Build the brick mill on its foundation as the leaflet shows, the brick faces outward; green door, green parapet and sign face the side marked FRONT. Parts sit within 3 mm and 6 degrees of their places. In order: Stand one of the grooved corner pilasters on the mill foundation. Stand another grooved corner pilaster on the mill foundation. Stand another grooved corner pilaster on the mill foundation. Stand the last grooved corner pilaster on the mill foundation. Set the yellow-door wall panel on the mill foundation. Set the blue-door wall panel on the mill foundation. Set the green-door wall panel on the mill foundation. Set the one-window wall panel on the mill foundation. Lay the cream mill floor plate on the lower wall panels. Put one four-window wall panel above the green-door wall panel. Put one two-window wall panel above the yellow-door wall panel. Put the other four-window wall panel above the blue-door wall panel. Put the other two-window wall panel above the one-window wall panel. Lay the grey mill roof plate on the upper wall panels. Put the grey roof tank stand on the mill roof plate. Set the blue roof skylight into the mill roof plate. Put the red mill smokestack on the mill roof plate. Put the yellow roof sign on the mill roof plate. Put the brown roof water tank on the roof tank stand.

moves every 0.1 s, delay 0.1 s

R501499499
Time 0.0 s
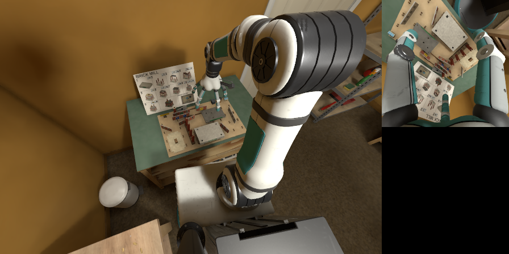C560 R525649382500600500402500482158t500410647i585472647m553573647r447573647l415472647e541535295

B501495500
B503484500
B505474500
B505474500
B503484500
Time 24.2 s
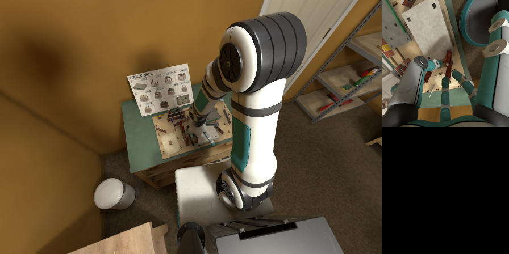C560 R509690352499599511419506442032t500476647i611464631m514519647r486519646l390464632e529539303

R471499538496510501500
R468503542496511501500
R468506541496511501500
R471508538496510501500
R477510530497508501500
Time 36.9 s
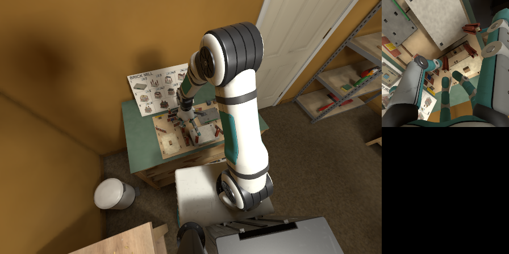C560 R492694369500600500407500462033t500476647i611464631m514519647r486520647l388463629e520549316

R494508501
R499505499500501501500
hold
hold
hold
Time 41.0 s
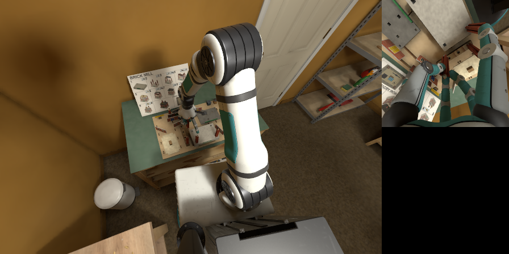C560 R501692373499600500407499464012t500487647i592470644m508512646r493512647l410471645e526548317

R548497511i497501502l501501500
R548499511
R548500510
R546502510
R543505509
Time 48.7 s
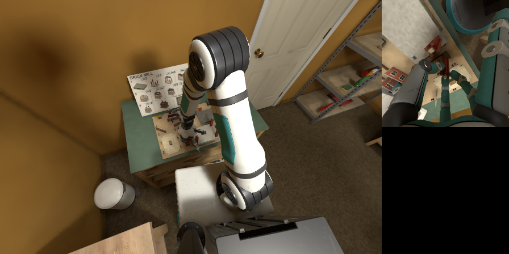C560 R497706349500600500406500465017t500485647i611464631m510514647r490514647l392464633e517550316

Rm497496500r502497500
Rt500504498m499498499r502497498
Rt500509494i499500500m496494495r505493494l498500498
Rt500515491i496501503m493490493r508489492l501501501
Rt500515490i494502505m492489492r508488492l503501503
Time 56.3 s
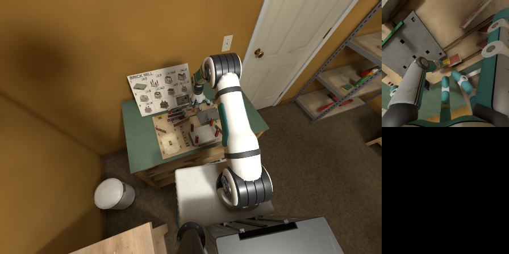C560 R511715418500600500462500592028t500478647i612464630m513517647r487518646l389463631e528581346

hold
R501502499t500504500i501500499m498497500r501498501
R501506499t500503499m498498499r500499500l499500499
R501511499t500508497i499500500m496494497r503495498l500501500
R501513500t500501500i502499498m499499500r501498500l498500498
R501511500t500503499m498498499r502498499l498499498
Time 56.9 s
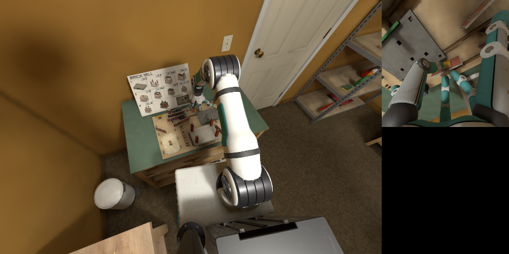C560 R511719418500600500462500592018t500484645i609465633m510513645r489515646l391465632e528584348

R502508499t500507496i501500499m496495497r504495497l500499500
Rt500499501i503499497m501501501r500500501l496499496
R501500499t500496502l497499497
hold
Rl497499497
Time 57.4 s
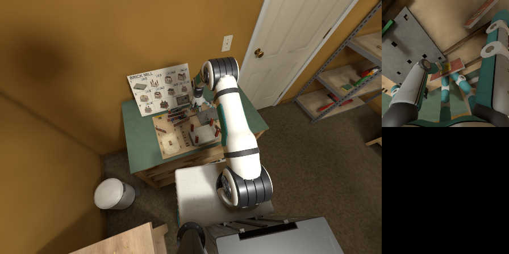C560 R512722418500600500462500592020t500482646i611464631m510514647r490514647l390464631e528586348

Rt500502500m499499500r501499500
Rt500505500m497496500r503496500l498499498
hold
Rt500505500m497496500r503495500
Rt500505500m497495500r503495500
Rt500505500m497495500r504495500
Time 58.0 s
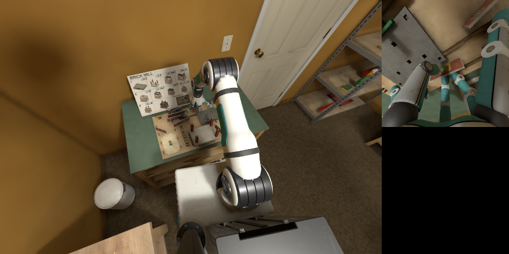C560 R511722418500600500462500592009t500488647i611464631m508510647r492510647l389464631e528586348

Rt500505500m496495500r505494501
Rt500501499m498498498r505494501
Rt500504497i500500499m496495496r504496496l500500499
Rt500508494i497501502m494493494r505494492l503501503
Ri494502505r505495492l506502505
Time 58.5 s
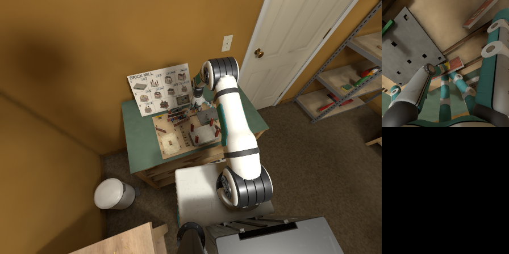C560 R512722418500600500462500592003t500490647i610464632m507507647r494506649l390464632e528586348

Rt500508496i494502504m494493495r506494494l506502505
Ri496501503l506502505
Rl506502504
Ri501500500m494493495r505494495l504502503
hold
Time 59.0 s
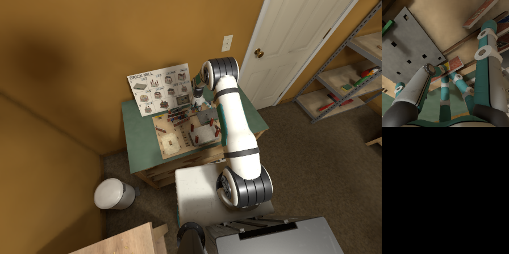C560 R512722418500600500462500592002t500492646i599468641m506507647r494507648l400467640e528586348

R501496499
R501491499i499500500m493493495r505494496
R501483498500501500500i498501501
R501476495500504500500i496501502
R500471489500509500500i495502503
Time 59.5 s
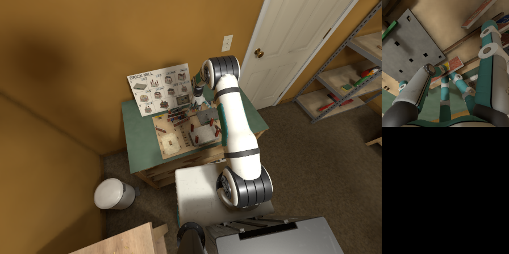C560 R512717418500600500463500593003t500492646i598468641m506508647r494508647l403469642e528581346

R499468482500513500500
R499467474500519500500i496501502m493492494r505495497
R499467468499524501500
R498469465499527501500i497501501r506493495
R497472464499528500500
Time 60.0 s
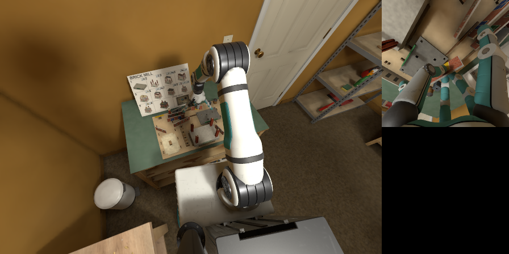C560 R511700405499600501495499600003t500492646i592470644m506507647r494508648l403469642e529563334

R497477462499530500500i497501501
R498481460499531500500
R498484458500532500500
R497485458500533500500
R497487458499533500500
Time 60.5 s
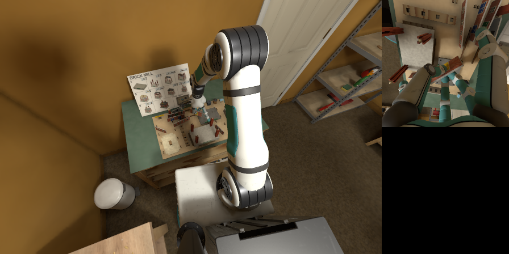C560 R510690385500600501550499587002t500492646i589471645m506507647r494507648l403469642e530548319

R497489458499533500500
R498492459499531500500
R498495462499529501500
R499500470500523501500
R499504479500517500500
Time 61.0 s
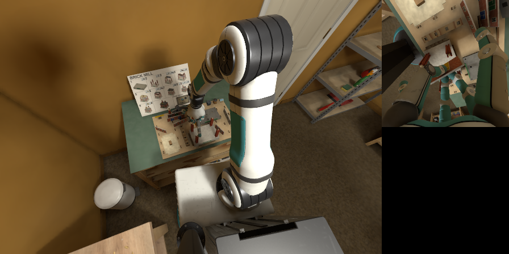C560 R508686364499600500589500546002t500492646i589471645m506507647r494507648l403469642e531541307

R500506488499509500500
R501505495499504500500
R502503498
hold
hold
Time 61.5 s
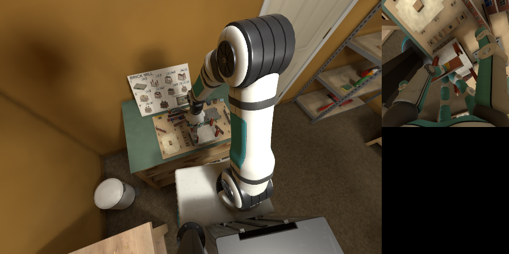C560 R508689360500600500594500535002t500492646i589471645m506507647r494507648l403469642e530541308

hold
R501500499502499500500
R501502499503499500500
R501502498504499500500
R501502498504499499500
R501501499
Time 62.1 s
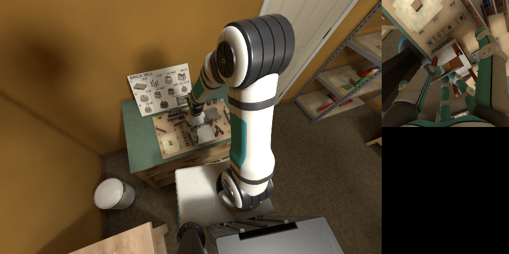C560 R508690360500600505593498536002t500492646i589471645m506507647r494507648l402469642e529541307

R502502499m493491494r507494495
R502503500
R502504499
R501504499r506493495
R501504499
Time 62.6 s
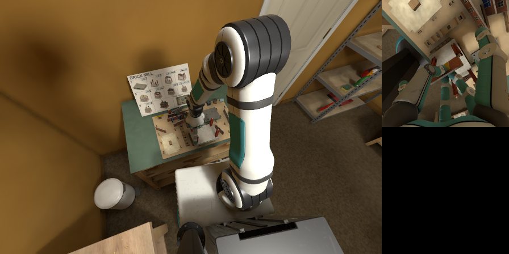C560 R508692360501600505593497536002t500492646i589471645m507507647r494507648l402469642e529542309

R501504499
R502504499
R502504499
R501504499
R501503499
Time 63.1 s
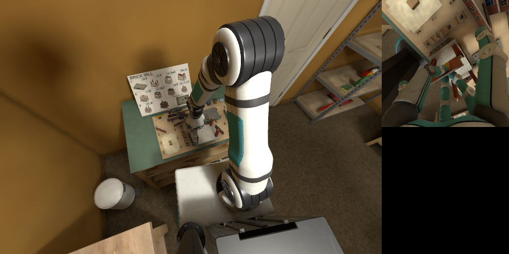C560 R508695360501600505593497536002t500492646i589471645m507507647r494507648l402469642e528543311

R501502499
hold
hold
hold
R501502500
R501505500
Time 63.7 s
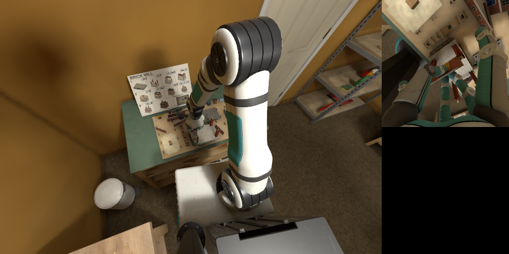C560 R508696360501600505593497536002t500492646i589471645m507507647r494507648l402469642e527544312

R501509499
R501513499
R502518499
R502520499
R501521499
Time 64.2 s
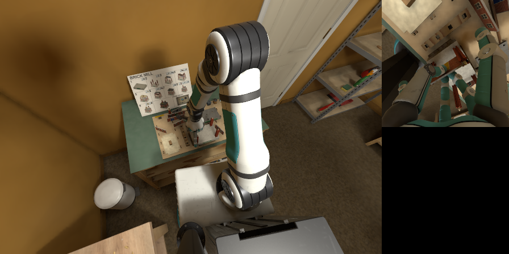C560 R508704360501600505593497536002t500492646i589471645m507507647r494507648l402469641e525549318

R501520499501500501500
R501519498
R501516499
R501511499
R501507499
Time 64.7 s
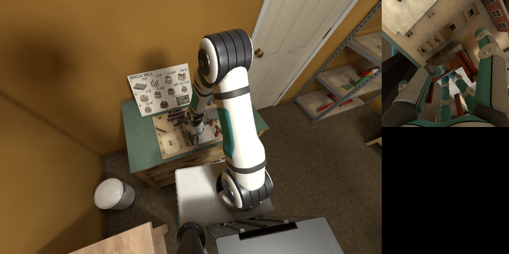C560 R508713360500600506593498536002t500492646i589471645m506507647r494507648l402469641e522555325

R501503499
R501501499
hold
Rr507494494
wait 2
Rt500503498m496495497r504497498l499500499
R501499499t500499500m500499500r500500501l499500500
Rm500501500
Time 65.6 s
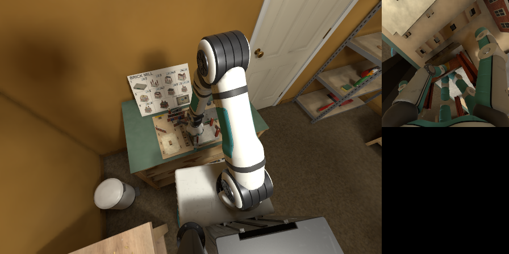C560 R508715360500600506593498536003t500491646i589471645m507507647r494508647l403469642e521556325

Rm500501500r500500499
Rt500500499m500501499r500501499
R501499500t500499499m501501499r499501499l501500501
R501495500t500495500i502499499m503504500r497504500l500500501
R501491499t500493500i511496494m503505499r497505499l493497495
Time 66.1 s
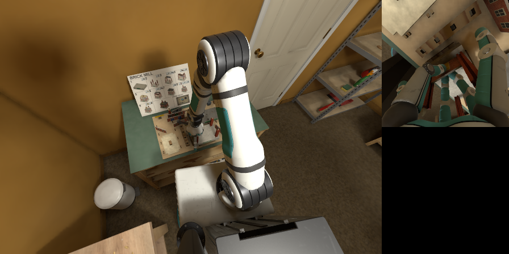C560 R508714360500600506593498536007t500489646i589471645m508509647r493509647l402469641e522555325

R501483499t500495501i516495491m502504500l490496492
R501475500i515495490l492497494
R499465503500497500500i512496491m500501500r500501500
R497461506501492499500i509497493l496499497
R491463513501485499500i506498495l496499496
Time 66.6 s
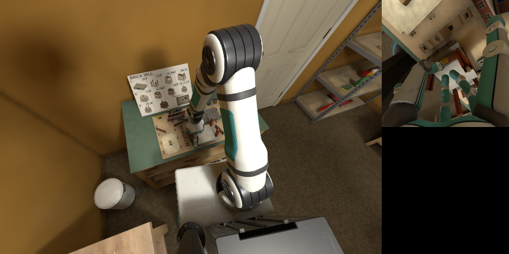C560 R507702361500600506592498539018t500483647i608465633m510513647r490514646l393465635e526546315

R486470521501477498500l496499496
R480481530502468497500
R476493535502462496500i501500499
R474504538502459495500
R475512539503457494500
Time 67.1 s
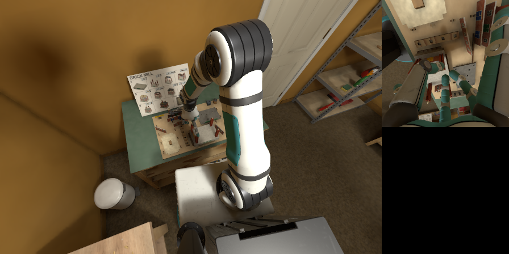C560 R497691375501600510558491581018t500483647i612464630m510513646r490514646l393465635e522548316

R475519537503458494500
R476525535502460495500
R478529532502464495500
R480531529502468495500
R484529523502474496500
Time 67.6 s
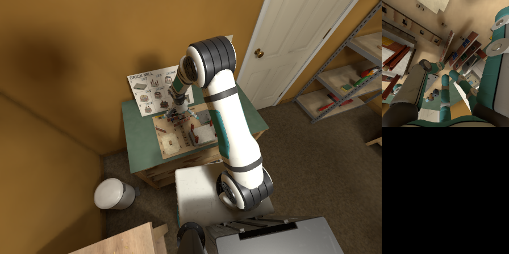C560 R483704394503599515489486598018t500483647i613464629m510513646r490514646l393466635e512565329

R490524516502482498500
R495516508502490499500
R499509502501496500500
R500504500
hold
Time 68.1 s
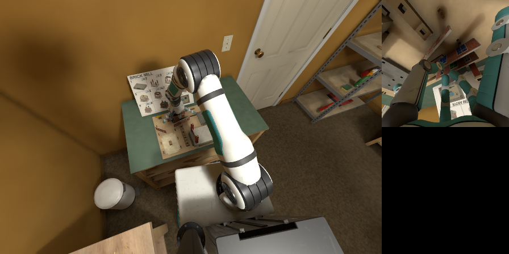C560 R479714400503599517465485593018t500483647i613464629m510513646r490514646l393466635e509573334

R501499499500500500500
hold
R501499499
R501501500
R501505500
R501509499
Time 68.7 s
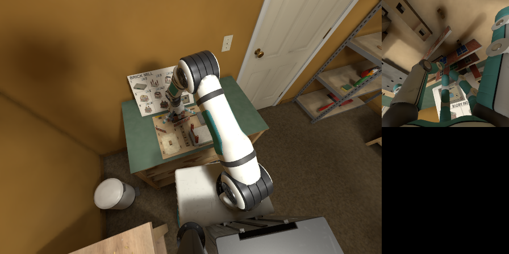C560 R479716400503599517465485593018t500483647i613464629m510513646r490514646l393466635e508574334

R501512499
R502511499
R502507499
R501503499
hold
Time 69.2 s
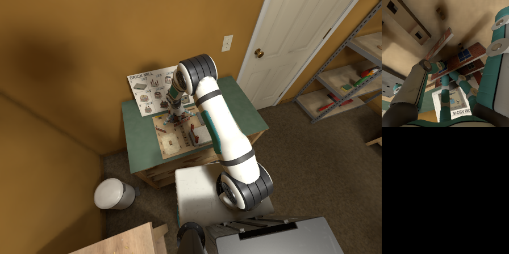C560 R479721400503599517466485593018t500483647i613464629m510513646r490514646l393466635e508577336

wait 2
Rt500504499m498498500r502497500l494498494
Rt500506499m497496500r503496500
Rt500505500r503496500
Rt500504500m497496500r503496500
Rt500504500m497496500r503496500
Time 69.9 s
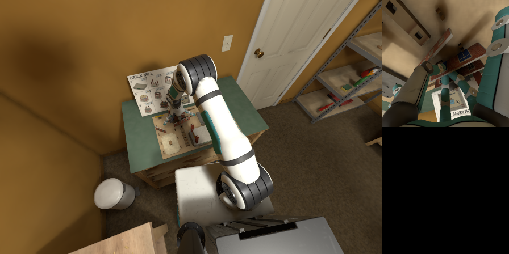C560 R479721400503599517466485593009t500489647i613464629m508510647r493510647l392465633e507577336

Rt500505500m496496500r503495500
Rt500501500m495494501r504495501
Rt500502498m497497498r503497497
Rt500505496i497501503m496495495r504495495l497499498
Rt500509495i494502505m494494493r506494493l501500501
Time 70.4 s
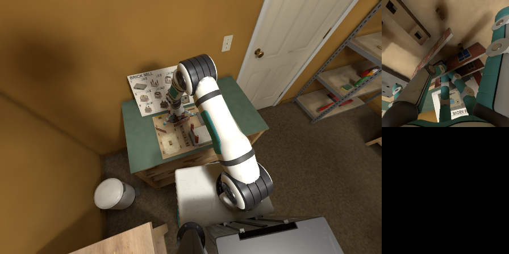C560 R479720400503599517466485593003t500490647i613464629m506507649r493507649l391465633e507577336

Ri494502505l505501504
Ri494502505r506493495l507502505
Ri494502505l507502505
Ri494502505l506502504
Ri494502504l506502504
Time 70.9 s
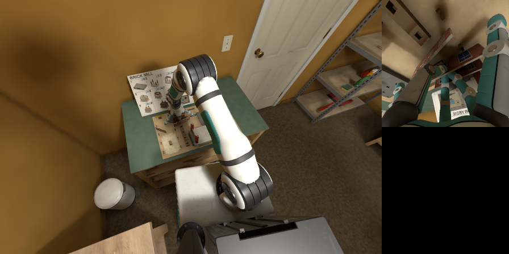C560 R479721400503599517466485593003t500492646i604466637m506508647r494508647l398467638e507577336

R501497499i494502504l506502504
R501493499i494502504l506502504
R502487499500502500500i494502504
R504480497500505501500
R506474495500511502500
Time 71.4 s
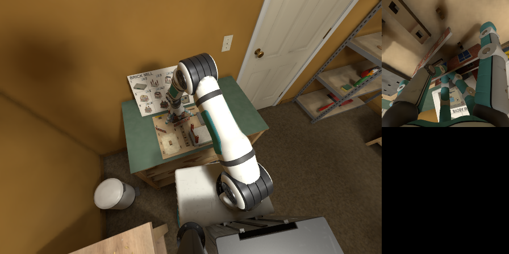C560 R479717400503598517467485593003t500492646i595469643m506508647r494508647l406469643e509573334

R509470494499518504500
R511468492499524505500
R514468491499530506500
R515470490498533506500
R515471490498534506500
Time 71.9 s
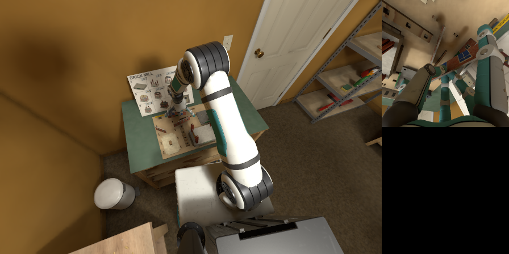C560 R484701396501599515509485598003t500492646i593470644m506508647r494507647l406469644e515561328

R515473490498534506500
R515476489498533505500
R515481489497533505500
R515485490497534505500
R515489490497534505500
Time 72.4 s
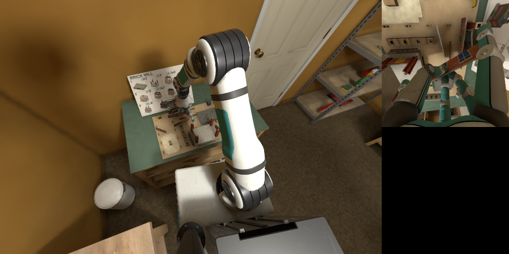C560 R492689391499599510567493574003t500492646i593470644m506508647r494507647l406469644e522552321

R515491489497534504500
R515492489497534504500
R515493489497533503500
R515493490497534503500
R515493490497534503500
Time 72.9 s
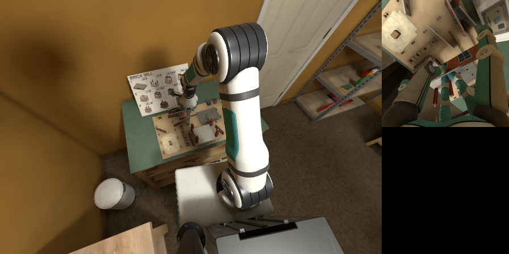C560 R499685386497600506598502521003t500492646i593470644m506508647r494507647l406469644e527548317

R515494489496534503500
R515496489496534503500
R515497490496534502500
R515499489496534502500
R515500489496533502500
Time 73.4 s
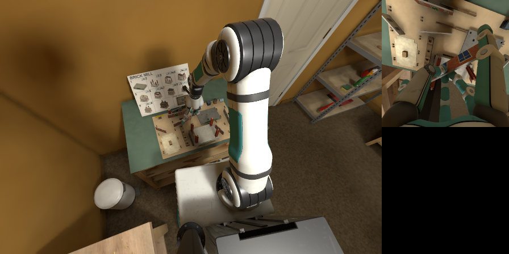C560 R506683381494600502591506458003t500492646i593470644m506508647r494507647l406469644e531545315

R515499489496533501500
R515500490496533501500
R514501490496532501500
R512504491496527501500
R510506493497520500500
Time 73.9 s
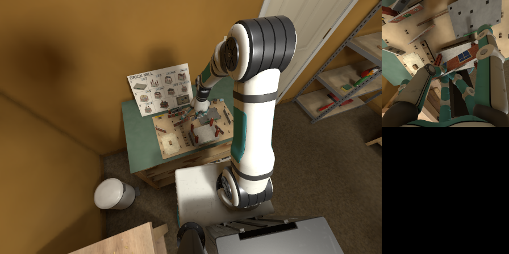C560 R514684376492600498551503414003t500492646i593470644m506508647r494507647l406469644e535544314

R506507495498513500500
R504506497499507500500
R502504499
hold
R501500499500500500500
